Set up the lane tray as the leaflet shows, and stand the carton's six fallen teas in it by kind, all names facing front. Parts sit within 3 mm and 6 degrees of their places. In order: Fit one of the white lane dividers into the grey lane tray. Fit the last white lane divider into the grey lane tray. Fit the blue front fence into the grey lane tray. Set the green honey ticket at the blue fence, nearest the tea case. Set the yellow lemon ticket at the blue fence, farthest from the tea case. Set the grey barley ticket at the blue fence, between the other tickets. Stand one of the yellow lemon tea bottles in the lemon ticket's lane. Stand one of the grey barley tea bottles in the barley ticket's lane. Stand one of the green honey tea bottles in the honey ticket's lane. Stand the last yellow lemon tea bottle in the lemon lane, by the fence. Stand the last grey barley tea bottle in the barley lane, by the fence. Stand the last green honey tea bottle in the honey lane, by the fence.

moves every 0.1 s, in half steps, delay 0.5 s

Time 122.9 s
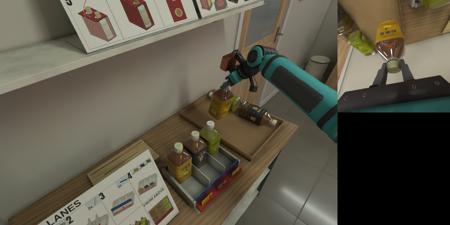C540 R560621437463579549421500439033

R548498336491496493500
R538498344491496492500
R523498357492496494500
R499498381
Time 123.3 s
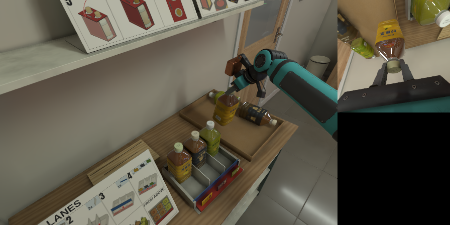C540 R565621420464581546421500438033

R475496404497498497500
R454494428
R441494443
R435494450
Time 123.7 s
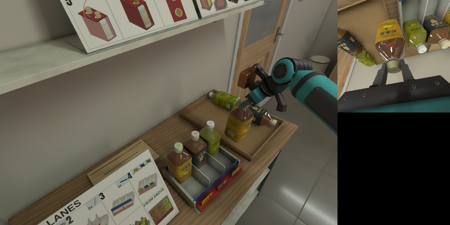C540 R572622395467585541423500437033

R432494453
R430494452
R430494452
R430494452
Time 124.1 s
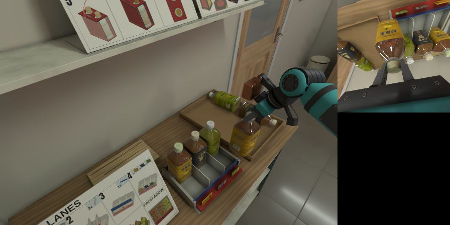C540 R568623379469587539423501436033

R430494452
R430494452
R430494452
R430494452
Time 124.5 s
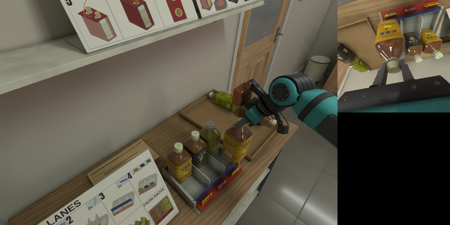C540 R556623372469587539423501436033

R432494454
R432494454
R432494454
R430494452
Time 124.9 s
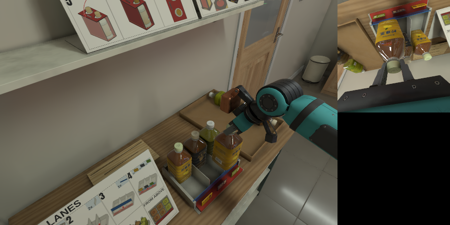C540 R545624365469587539423501436033

R432494453
R435494456
R442494460
R456494468
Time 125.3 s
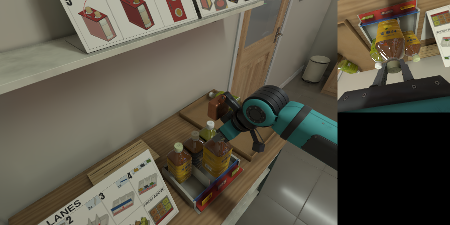C540 R533624358469587539423501436033

R468494476
hold
hold
hold
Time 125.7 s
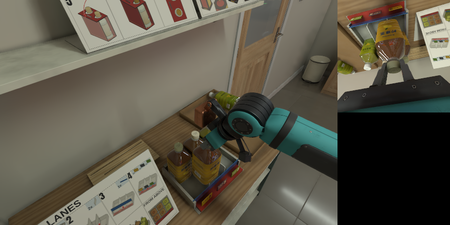C540 R522624351468587539423501436033

R503492497500500500500
hold
hold
R501492498
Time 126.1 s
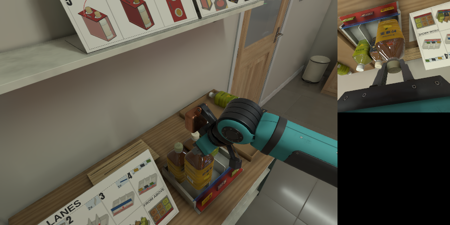C540 R516624347468587539423501436033

R498492499
R494494500
R490498502
R486506504
R487518503
R489534501
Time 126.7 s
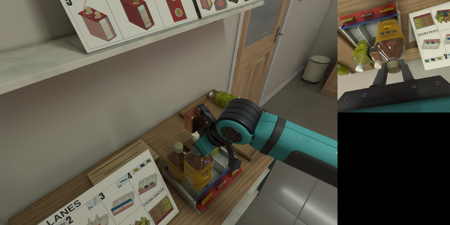C540 R516624347468587538423501436033

R494550500
R498564499
R501568498
R504564498
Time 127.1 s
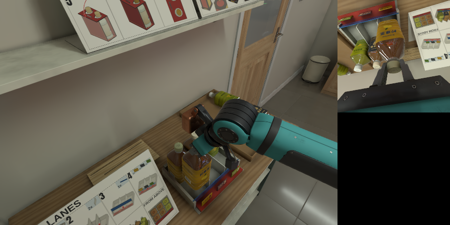C540 R514626348468587538423501436033

R504550498
R504534498
R503518497
R503514497500500500515
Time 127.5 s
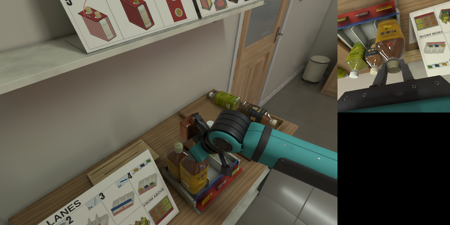C540 R513637348468587538423501436033

hold
hold
hold
hold
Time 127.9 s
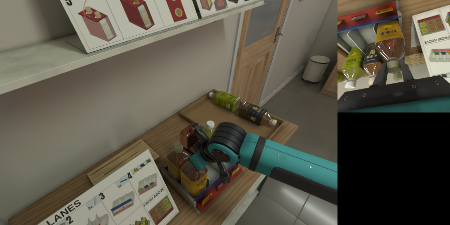C540 R513645348468587538423501436033

hold
hold
hold
R502498501
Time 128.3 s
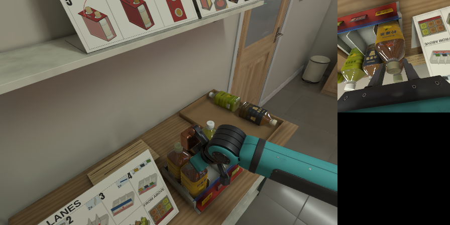C540 R513646348468587538423501436048

R502500501
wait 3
R505490497
R508478494500500500512
R514456496498504499500
R520440504497510497500
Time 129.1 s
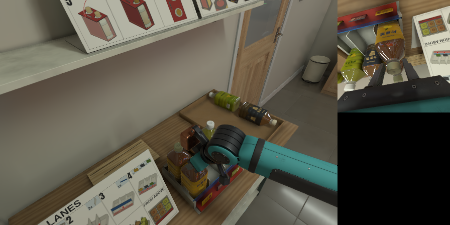C540 R513646348468587538423501436048

R534432525494524495500
R548436552489538494500
R564454581484558491500
R579472604478572490500
R588486617475582491500
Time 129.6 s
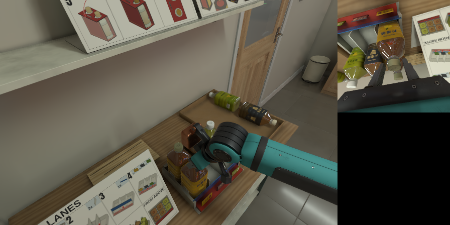C540 R515641348470587538422501437048

R592494619473584492500
R600496612472586496500
R608498603472586499500
R617498591474588502500
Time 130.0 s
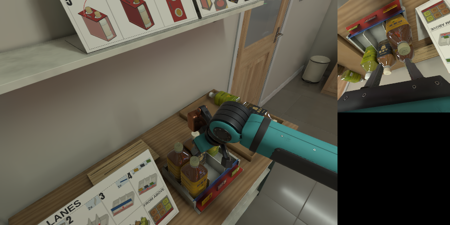C540 R525632361486592537406499465060

R625500580474588504500
R629500571475588507500
R633500567474586510500
R632498567476586515500
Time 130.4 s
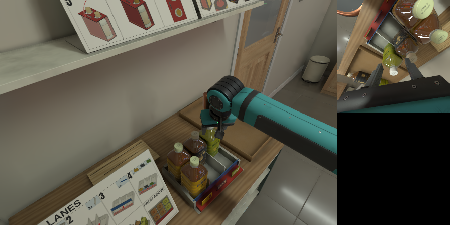C540 R538632377501597526400499506060

R633498566478586518500
R631498567482586519500
R629498568485586521500
R629498569487586523500
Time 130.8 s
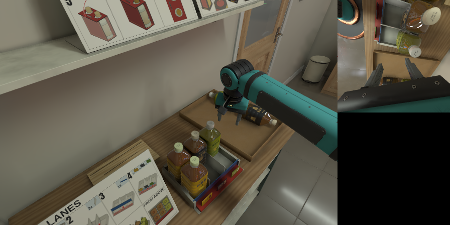C540 R558632390505599509415499553060

R628498571490586524500
R626498570493586525500
R626500573498586527500
R622510571502582527500
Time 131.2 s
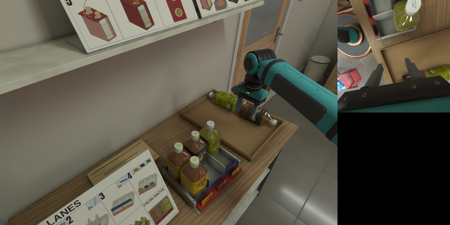C540 R579632401495600498449499586060

R617528569503578524500
R607558566506572522500
R599586561508566519500
R591610555509560518500
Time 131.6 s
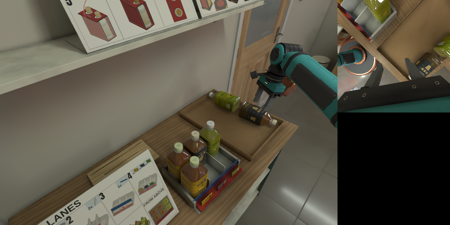C540 R600632413479598499495500600060

R587622552510556515500
R578622546511552513500
R571614541511546510500
R556590532509536509500
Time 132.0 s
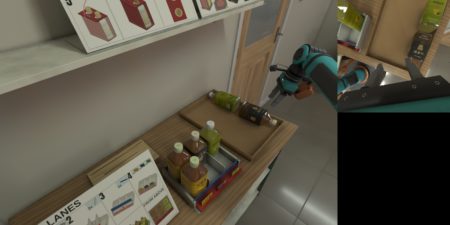C540 R617639425468594512537500593060

R540564522507526505500
R522536510
R510514504503508500500
R504504499
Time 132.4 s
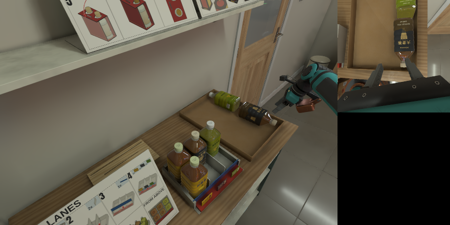C540 R631659433466590527562500578060

hold
hold
hold
hold
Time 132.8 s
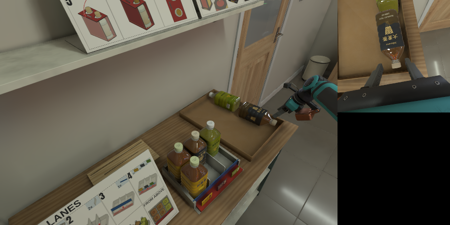C540 R636667436467588533571500571060

hold
R500496497
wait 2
R500506497
R500520497
R500542497
R500562497
R500576497
R500578497
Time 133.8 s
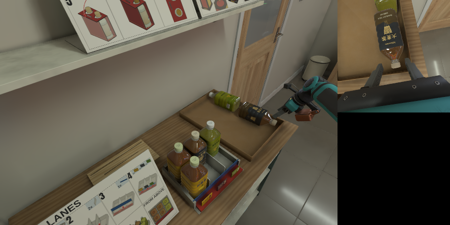C540 R636668436467588534571500570060

R500564497
R500546497
R500524497
hold
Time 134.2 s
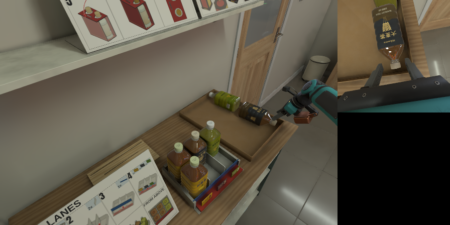C540 R636675436467588534571500570060

hold
R500498497500500500491
hold
R501498499500500500491
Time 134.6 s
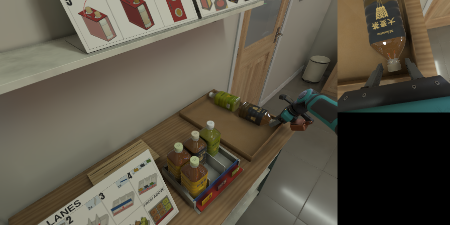C540 R636685436467588534571500570060

R501498499500500500491
hold
R500498497500500500491
hold
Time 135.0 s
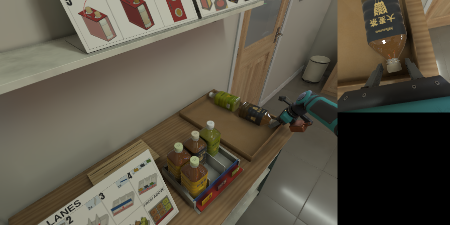C540 R635686436467588534571500570051

R500496497500500500491
hold
hold
hold
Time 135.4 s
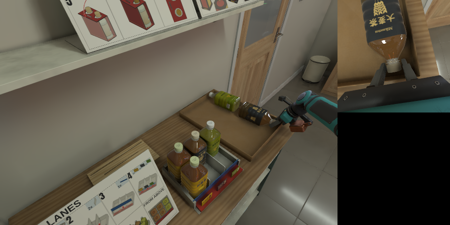C540 R636686436467588534571500570034

hold
R500490497
R501482496
R501464496
R501444496500500500500
R500420500500500500500
R499404501499500499500
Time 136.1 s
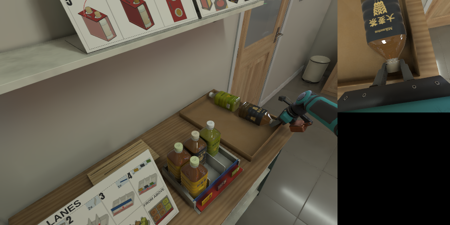C540 R636686436467588534571500570033

R494388506496500496500
R489382509493500493500
R479382519490500490500
R471388527486500486500
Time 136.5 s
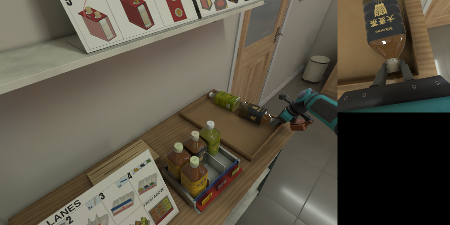C540 R635681436468589533571500570034

R458402540483500483500
R447420552480500480500
R436442563479500479500
R430460569479498479500
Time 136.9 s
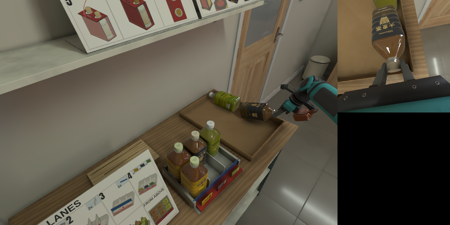C540 R634665438472591529572500570034

R430478569480498480500
R436488563481500482500
R447488551484500485500
R456480541487500487500
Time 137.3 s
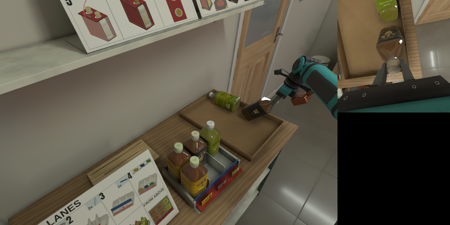C540 R626649446483597517572500570034

R471450527493500493500
R482414516496500496500
R493382504
R497368500
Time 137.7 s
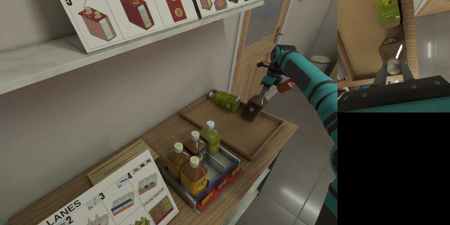C540 R617647455494600506571500570034

R499384499
R500412497
R500448497
hold
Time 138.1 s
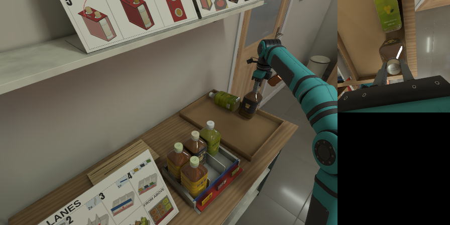C540 R612637460499600501571500570033

R501484496
R501488496
hold
hold
